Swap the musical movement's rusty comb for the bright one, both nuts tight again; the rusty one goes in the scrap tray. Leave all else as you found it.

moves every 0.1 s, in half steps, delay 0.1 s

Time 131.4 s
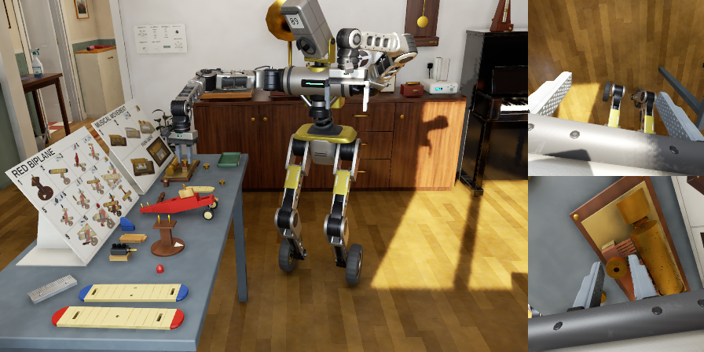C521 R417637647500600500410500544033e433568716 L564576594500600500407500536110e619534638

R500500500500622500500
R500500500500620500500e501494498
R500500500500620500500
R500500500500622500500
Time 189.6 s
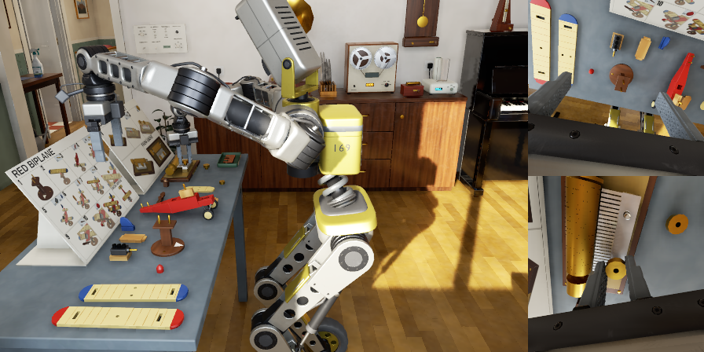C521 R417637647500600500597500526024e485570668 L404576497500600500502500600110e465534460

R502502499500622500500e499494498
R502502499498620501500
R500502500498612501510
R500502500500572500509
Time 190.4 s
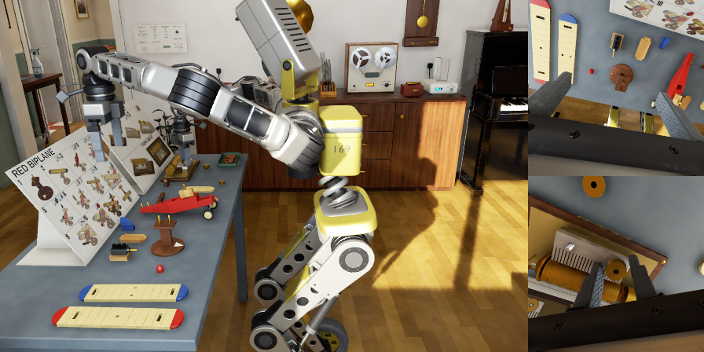C521 R417638647500600500557500418033e485570668 L404576497500600500503500600110e465535460

R499500498500406500500
R500500500500386500500
R500500500500382500500e503496501
R500500500500380500500
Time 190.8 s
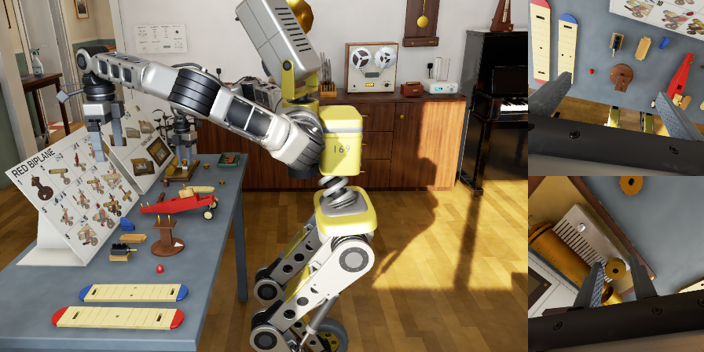C521 R417638647500600500593500462033e485571668 L404576497500600500503500600110e465535460

R499500498500380500500
R500500500500382500500
R500500500500382500500
R500500500500380500500e503496501
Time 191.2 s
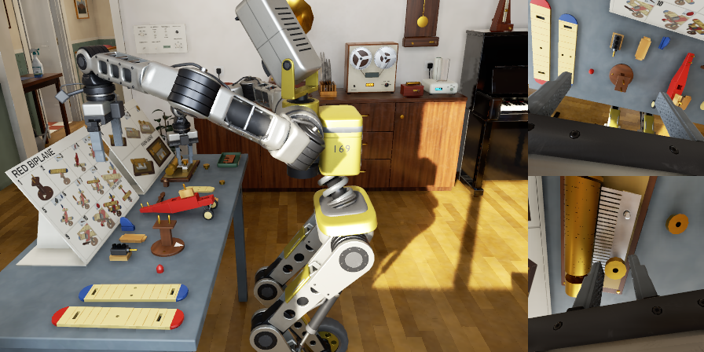C521 R417638647500600500588500547033e485571668 L404576497500600500502500600110e465534460

R500500500500380500500
R500500500500382500500
R500500500500382500500
R500500500500380500500
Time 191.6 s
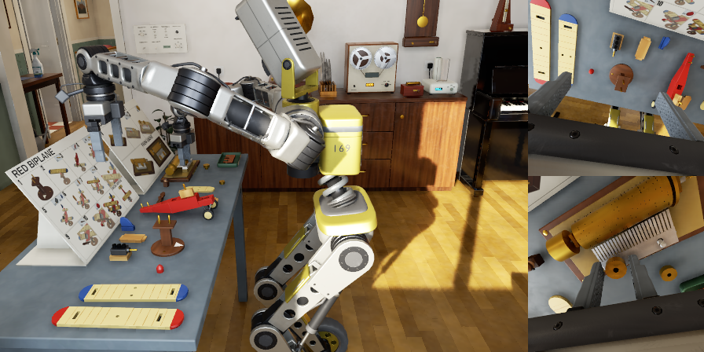C521 R417638647500600500520500598033e485571668 L404576497500600500502500600110e465534460

R501500502500380500500
R500500500500382500500e499494498
R500500500500382500500
R499500498500380500500
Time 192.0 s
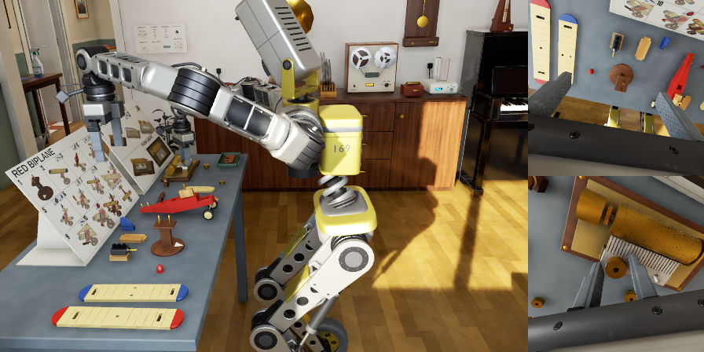C521 R417638647500600500437500578033e485571668 L404576497500600500502500600110e465534460

R501500502500380500500
R498500501500382500500
R500500500500382500500
R500500500500380500500e500498500
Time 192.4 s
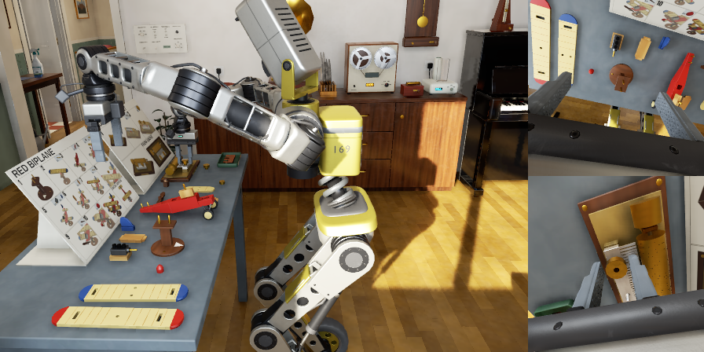C521 R417638647500600500400500501033e485571668 L404576497500600500502500600110e465535461

R500500500500380500500
R500500500500382500500
R500502500502382499500
R500500500502380499500
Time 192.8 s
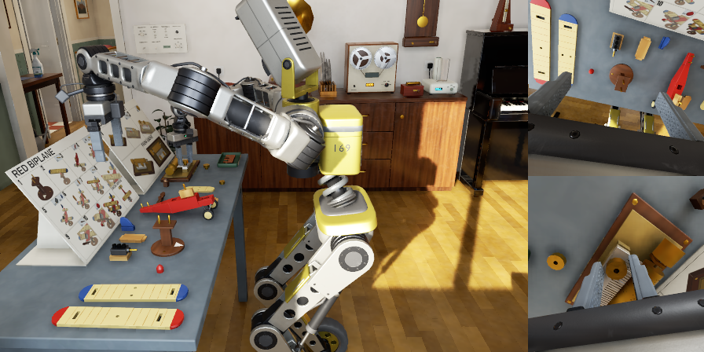C521 R417638647500600500436500423033e485572668 L404576497500600500502500600110e465534460

R500500500500388500479e499496498
R500500500500430500500
R500500500500474500500
hold
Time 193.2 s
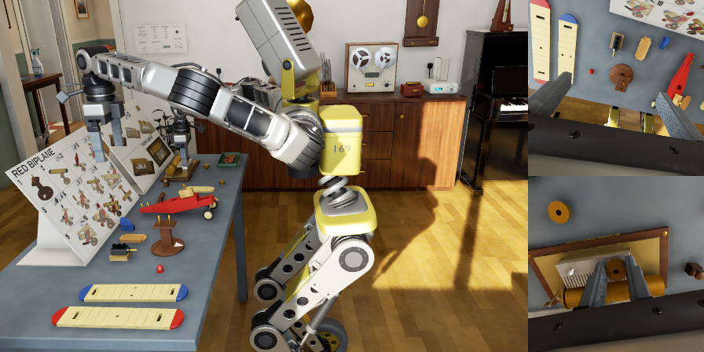C521 R417638647500600500504500400024e485571668 L404576497500600500502500600110e465534460

hold
hold
R500500500500550500500
R500500500500598500500
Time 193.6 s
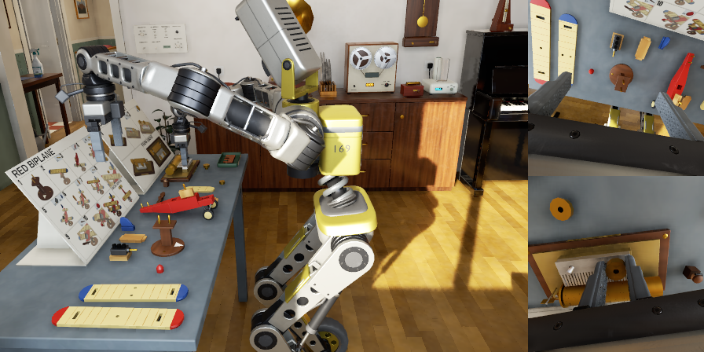C521 R417638647500600500502500400024e485571668 L404576497500600500502500600110e465534460

R500500500500618500500
R500500500500618500500
R501500502500620500500e503494501
R501500502500620500500
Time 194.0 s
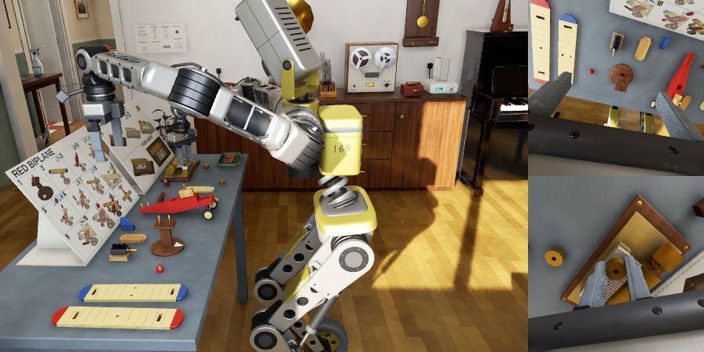C521 R417638647500600500426500433024e485572668 L404576497500600500503500600110e465534460

R501500502500620500500
R501500502500618500500
R501500502500618500500
R501500502500620500500e503496501
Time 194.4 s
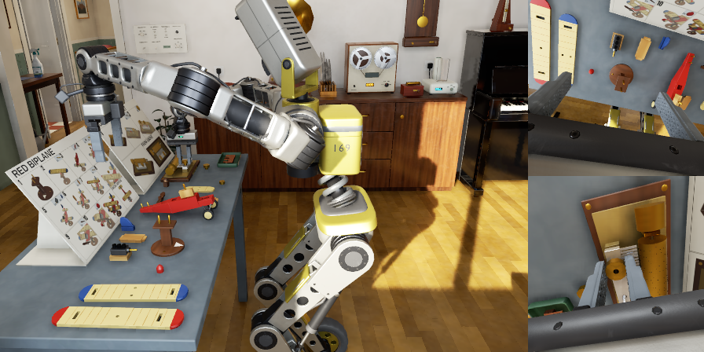C521 R417638647500600500401500514024e485572668 L404576497500600500502500600110e465534460

R501500502500620500500
R501500502500620500500
R501500502500620500500
R503500501500620500500e503496501
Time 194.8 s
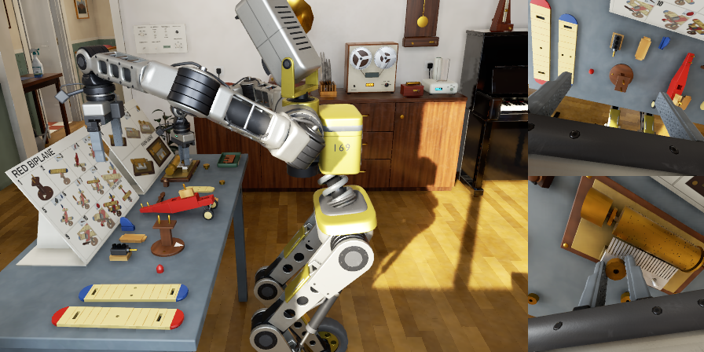C521 R417638647500600500449500586024e485571668 L404576497500600500502500600110e465534460

R503500501500620500500
R503500501500618500500
R503500501499618498500
R503500501499620498500e499494498
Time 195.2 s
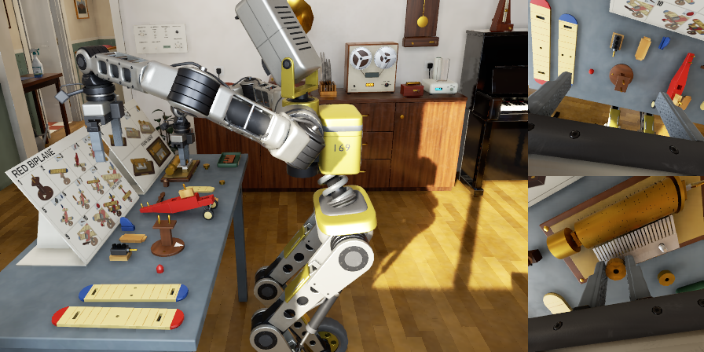C521 R417638647499600500533500594024e485571668 L404576497500600500502500600110e465534460

R503500501499620498500
R502500499500620500500
R502500499500620500500
R502500499500618500500
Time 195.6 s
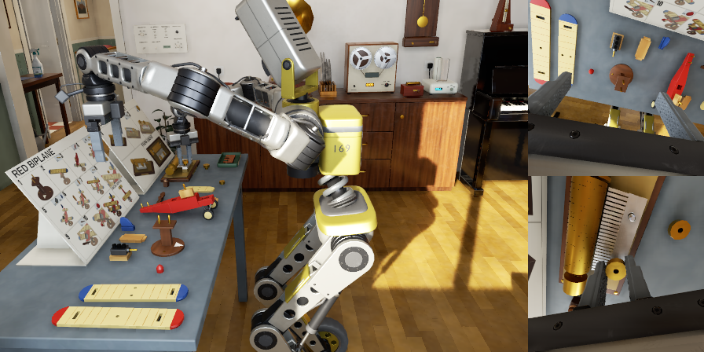C521 R417638647500600500590500544024e485571668 L404576497500600500503500600110e465534460

R502500499499618498500e499492498
R502500499499620498500
R502500499500620500500
R500500500500612500510
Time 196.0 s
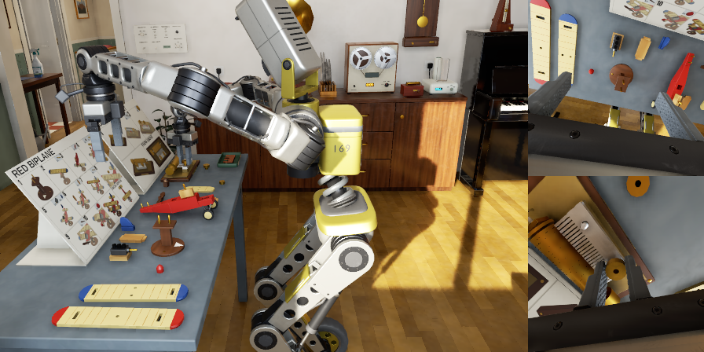C521 R417638647500600500586500449024e485570668 L404576497500600500503500600110e465534460

R500500500500570500509
R500500500500526500500
hold
R500500500500492500500
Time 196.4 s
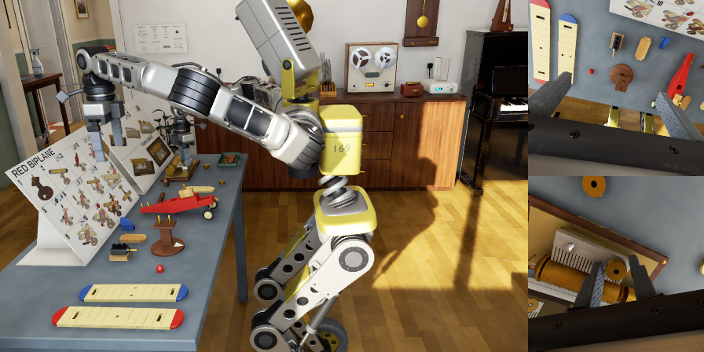C521 R417638647500600500557500418033e485570668 L404576497500600500503500600110e465534460

R500500500500450500500
R500500500500406500500
R500500500500386500500
R500498500500382500500e503496501
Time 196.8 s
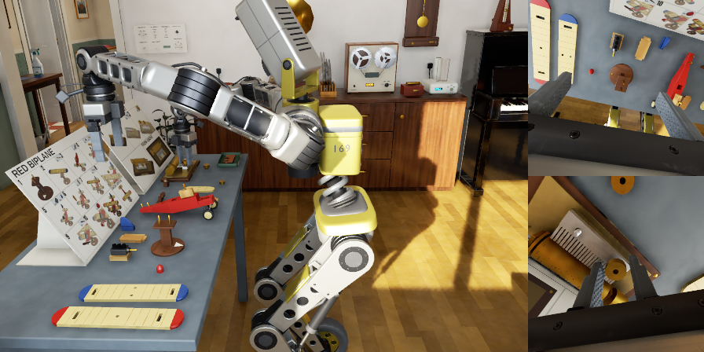C521 R417638647500600500588500452033e485571668 L404576497500600500502500600110e465534460

R500498500500380500500
R499500498500380500500
R500502500500380500500
R500500500500382500500
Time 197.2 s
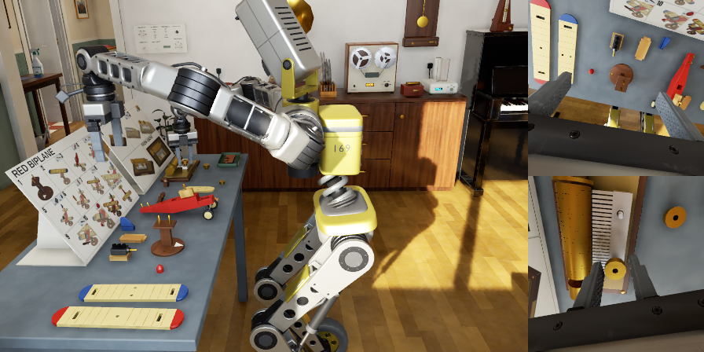C521 R417638647500600500596500527033e485571668 L404576497500600500502500600110e465534460

R500500500500382500500e499494498
R500500500500380500500
R500498500500380500500
R501500502500382500500
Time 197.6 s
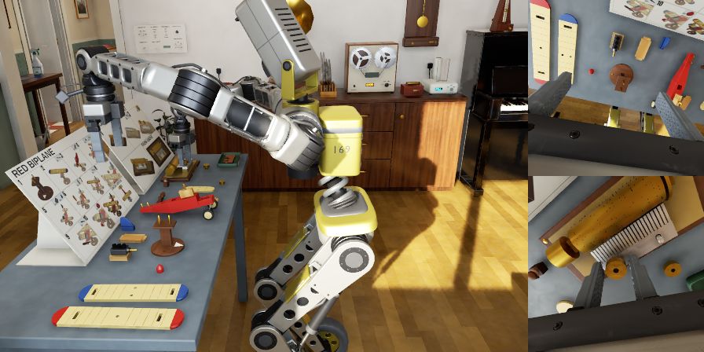C521 R417638647500600500530500595033e485570668 L404576497500600500502500600110e465535461

R500500500500382500500
R500500500500380500500
R500498500500380500500e500498500
R500500500500382500500
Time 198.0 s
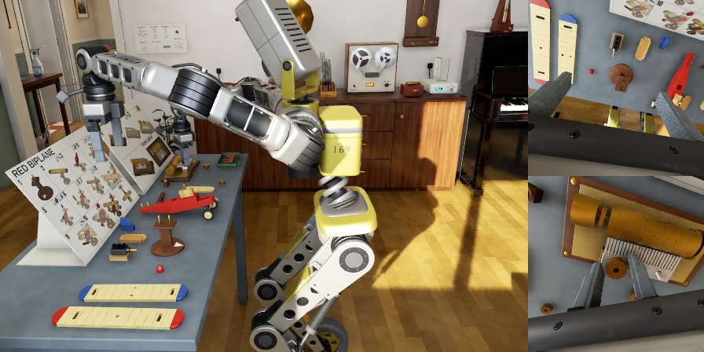C521 R417638647500600500446500584033e485571668 L404576497500600500503500600110e465535461

R500500500500382500500
R500502500500380500500
R500500500500380500500
R500498500500382500500e496496498
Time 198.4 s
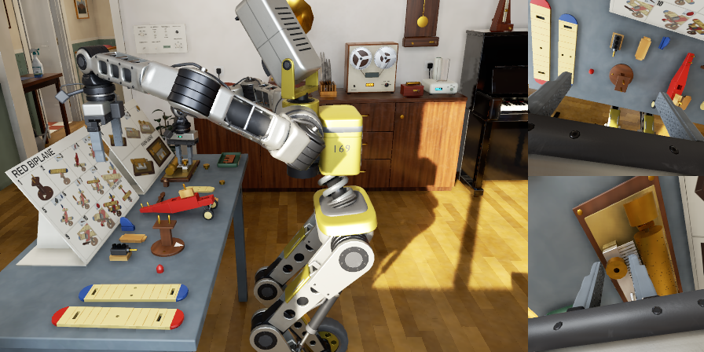C521 R417638647500600500401500512033e485572668 L404576497500600500502500600110e465534460

R500500500500382500500
R498500501500380500500
R500500500500380500500
R500500500500382500500
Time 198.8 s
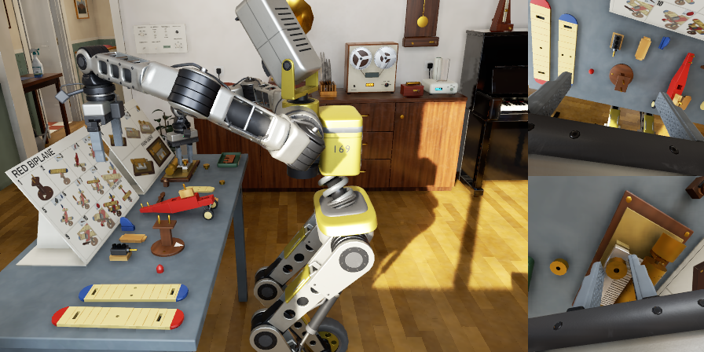C521 R417638647500600500420500439033e485572668 L404576497500600500502500600110e465535460

R500500500500382500500e496496498
R500500500500388500479
R500498500500430500500
R503500501502474499500
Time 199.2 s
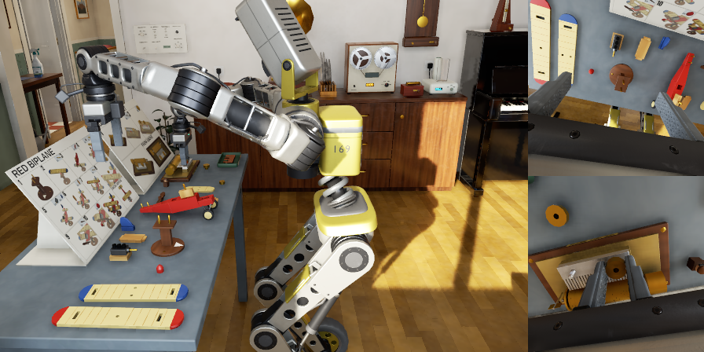C521 R417638647500600500501500400024e485571668 L404576497500600500502500600110e465535460

hold
R500500500
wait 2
R500500500500548500500
R500500500500594500500
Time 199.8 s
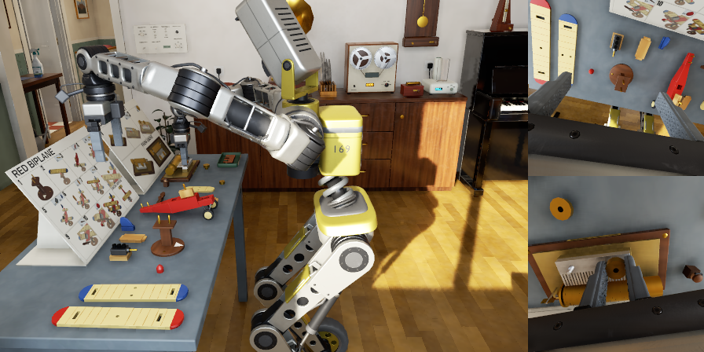C521 R417638647500600500506500400023e485572668 L404576497500600500503500600110e465535460

R501500502500612500500
R501500502500612500500
R501500502500614500500e503494501
R500500500500614500500
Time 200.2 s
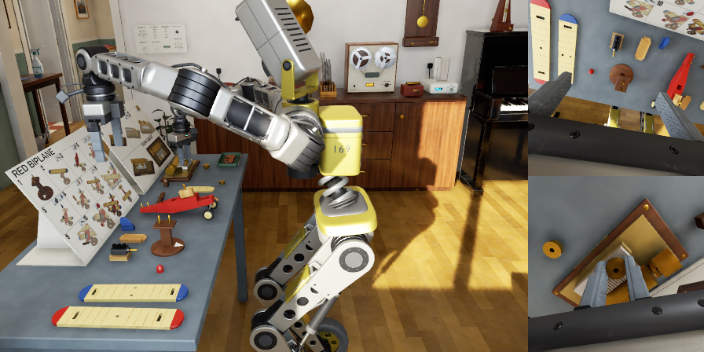C521 R417638647500600500436500423023e485572668 L404576497500600500502500600110e465535460

R500500500500614500500
R501500502500614500500
R501500502500614500500
R501500502500614500500e503494501
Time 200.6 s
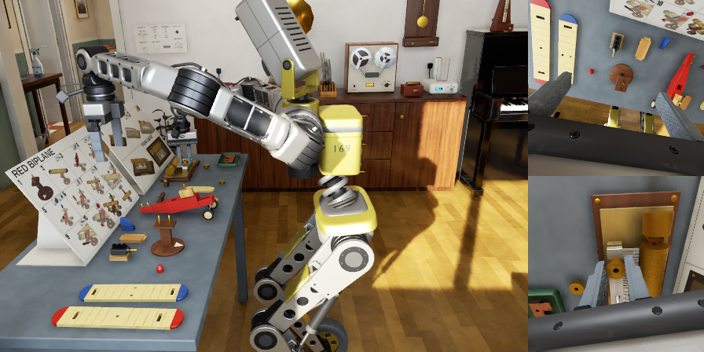C521 R417638647500600500400500497023e485572668 L404576497500600500502500600110e465534460

R501500502500614500500
R501500502500614500500
R501500502500614500500
R501502502500614500500
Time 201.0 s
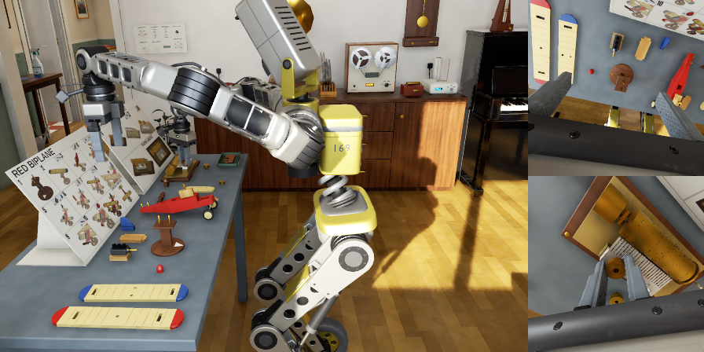C521 R417638647500600500424500565023e485571668 L404576497500600500502500600110e465534460

R501502502500614500500e499492498
R503502501500614500500
R503502501500614500500
R503502501500614500500
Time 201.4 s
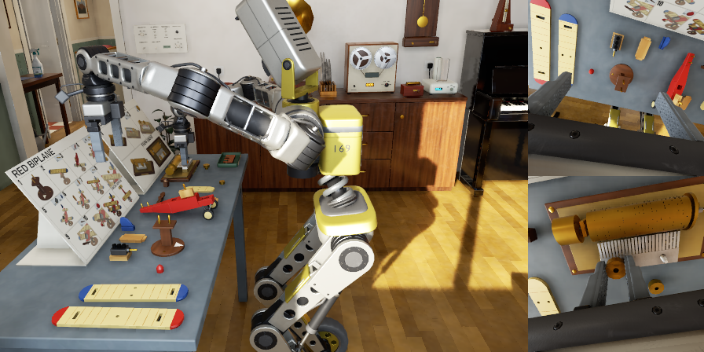C521 R417638647500600500508500600023e485570668 L404576497500600500502500600110e465534460

R503502501499614498500
R503502501499614498500
R502502499499614498500
R502502499500614500500e496494498
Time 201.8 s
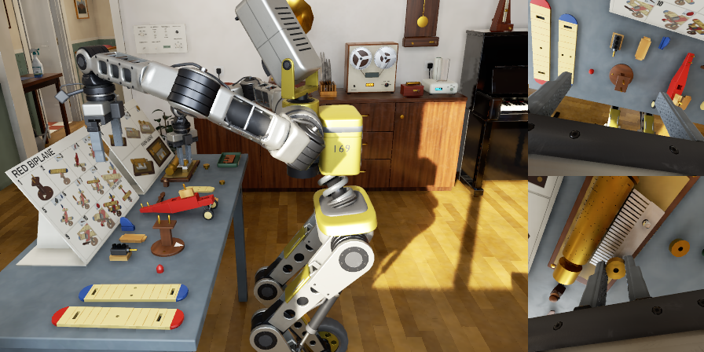C521 R417638647500600500579500561023e485571668 L404576497500600500502500600110e465534460

R502502499500614500500
R501502502500614500500
R501502502499616498500
R501502502499610498500
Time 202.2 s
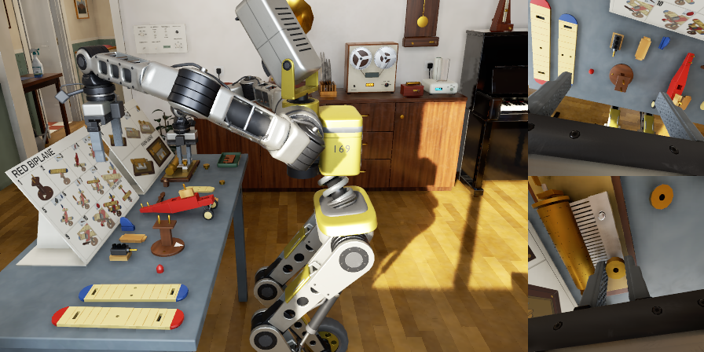C521 R417638647500600501599500483023e485570668 L404576497500600500502500600110e465534460

R502502499500572500500
R500500500500530500500
hold
R500500500
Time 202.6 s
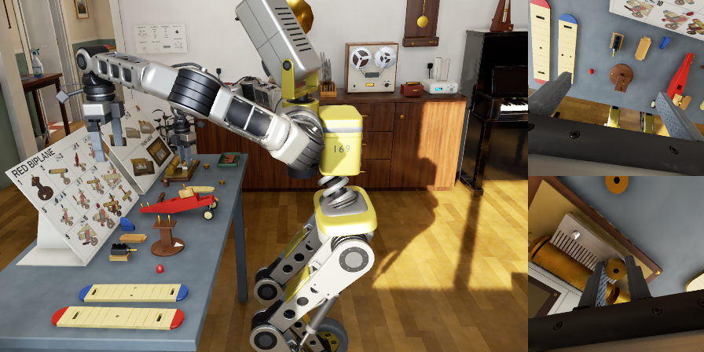C521 R417638647500600500578500437025e485571668 L404576497500600500503500600110e465534460

R500500500500506500500
R500500500500530500500
R500500500500552500500
R500500500500540500500e503494501
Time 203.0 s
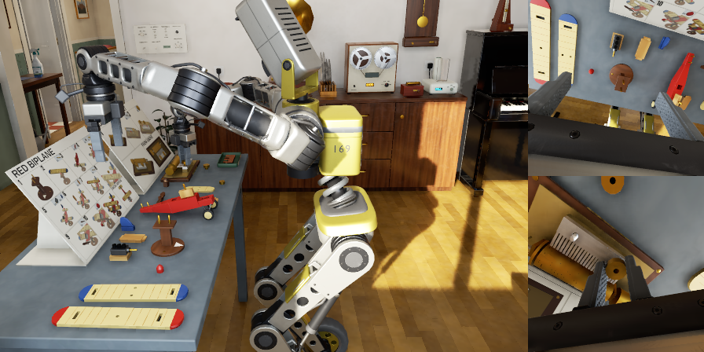C521 R417638647500600500574500433025e485571668 L404576497500600500503500600110e465534460

R500500500500516500500
hold
hold
R499500498500500500514
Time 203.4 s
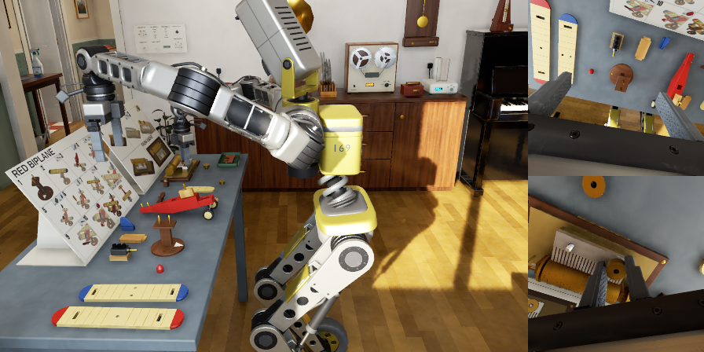C521 R417638647500600500557500418024e485570668 L404576497500600500503500600110e465534460

hold
hold
hold
R501498502500490500500
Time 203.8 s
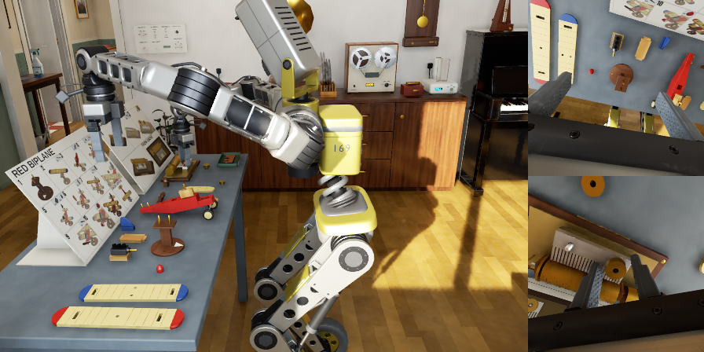C521 R417638647500600500557500418038e484570668 L404576497500600500502500600110e465534460

R502482503500450500500
R506464506500408500500
R523468518500388500500
R541482531500382500500
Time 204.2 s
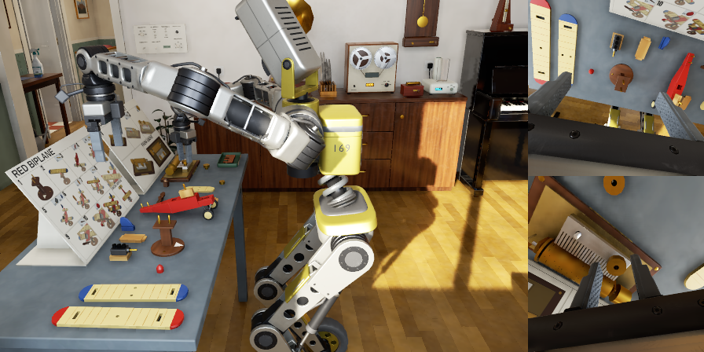C521 R417634648500600500582500442038e486569669 L404576497500600500502500600110e465534460

R552492538500382500500
R552498538500382500500
R549508537500382500500e556500517
R546518535500382500500
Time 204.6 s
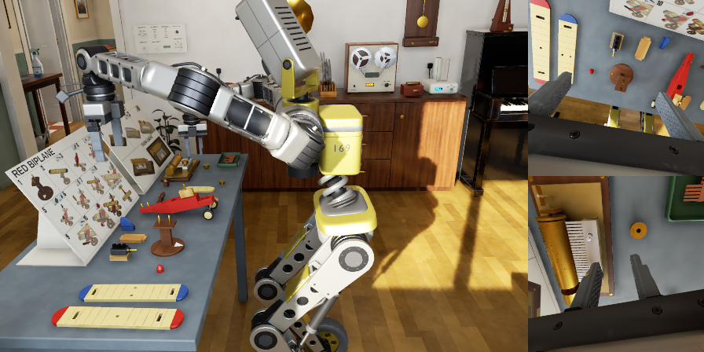C521 R427632655500600500597500525038e497570674 L404576497500600500503500600110e465534460

R535526525500382500500
R522530517499390498500
R510520508502430499500
R502508503500474500500
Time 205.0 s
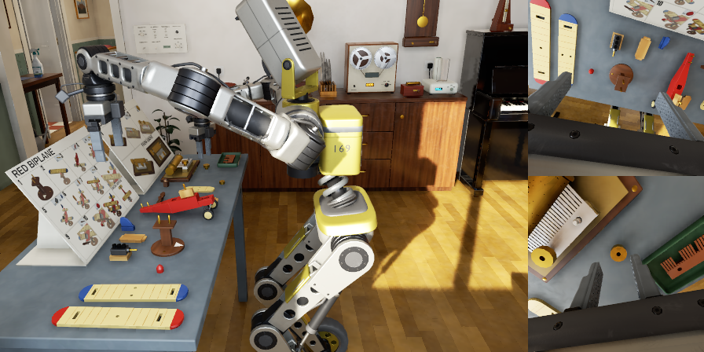C521 R435637661500600500545500589038e505572676 L404576497500600500502500600110e465534460

R500502500500496500500
hold
R499504498500494500500
R499522498500462500500
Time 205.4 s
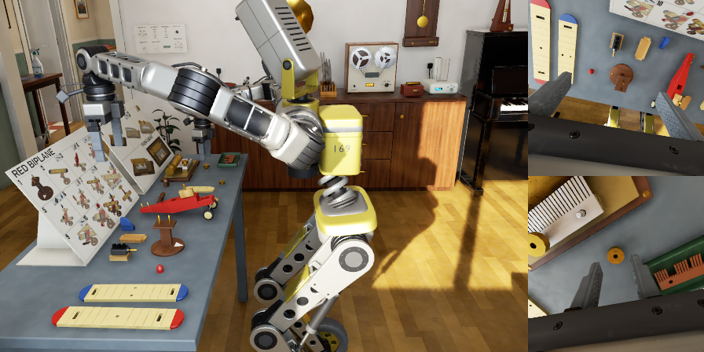C521 R435638661500600500534500594038e505572676 L404576497500600500503500600110e465534460

R499542498500426500500
R500544500500410500500
R502534499500412500500
R502520499500444500500
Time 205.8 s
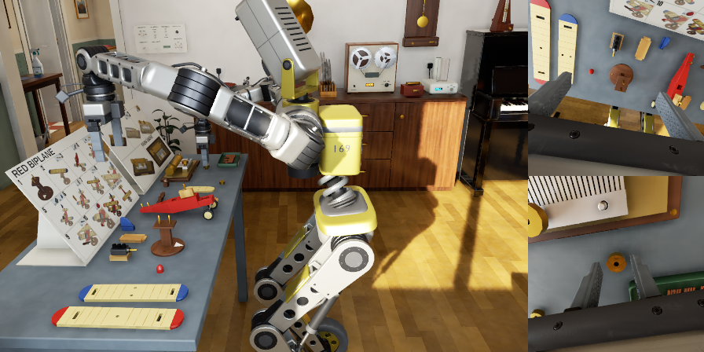C521 R435645661500600500490500600038e504573676 L404576497500600500502500600110e465534460

R500512500500480500474
hold
hold
hold
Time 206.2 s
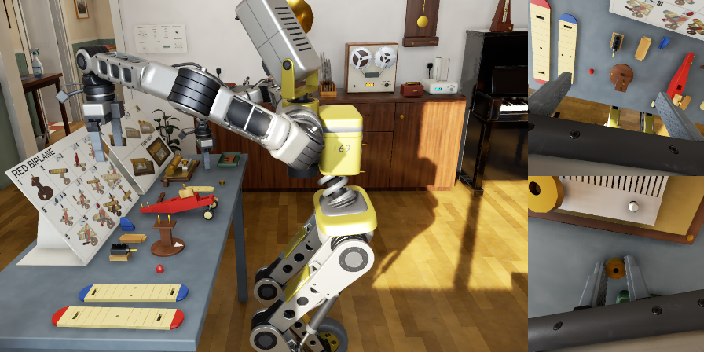C521 R435648661500600500466500594024e503574676 L404576497500600500502500600110e465534460

hold
hold
R500484500
R500468500500492500500
R497458499500450500500
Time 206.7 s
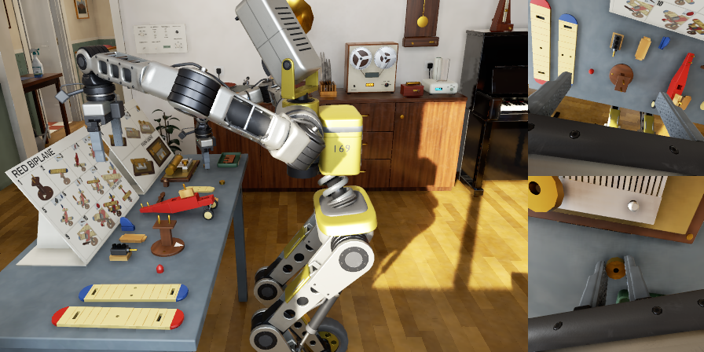C521 R435647661500600500466500594023e503574676 L404576497500600500502500600110e465534460

R497456499500406500500e504488500
R494456501500386500500e501486497
R489460502500382500500e496488498
R479466501500382500500
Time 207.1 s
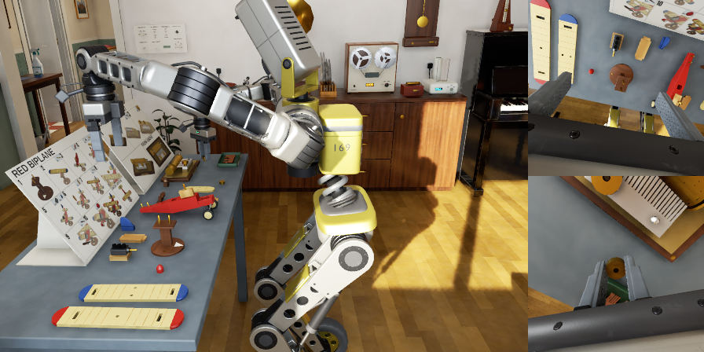C521 R434637661500600500421500561023e504572676 L404576497500600500502500600110e465534460

R471470502500380500500
R463480502500380500500
R459490502502382499500
R456498502502382499500
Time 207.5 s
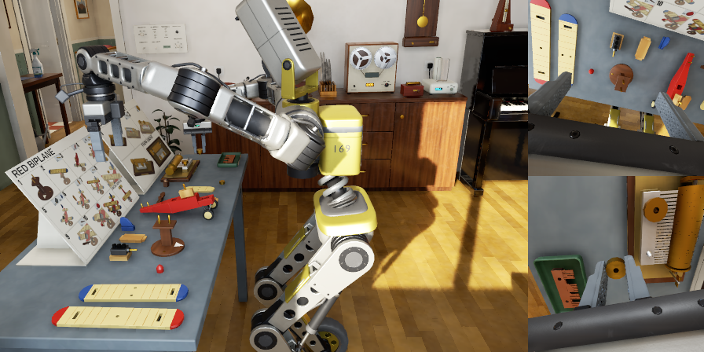C521 R429631661500600500403500477023e500570675 L404576497500600500502500600110e465534460

R457502503500380500500e462490484
R463508502500380500500
R469512503501388502500
R482510502501430502500
